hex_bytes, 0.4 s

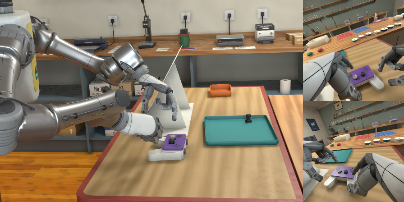R -33 463 1298, 11 68 72, 99 0 -16, 17, tips 15 27 134, 17 74 135, 7 47 80, -11 43 71. L 2 439 1399, -4 95 -31, -99 0 11, 51, tips 11 -5 134, 16 -97 136, 6 -47 80, -11 -43 71. Base. Camera 553, -2 26 96, 100 6 0

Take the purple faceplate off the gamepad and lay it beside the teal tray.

7FB7FF7FC800800800D528008008008008008008008008008008008007D280185780080080080D800800800800800800800800800800800800800800800
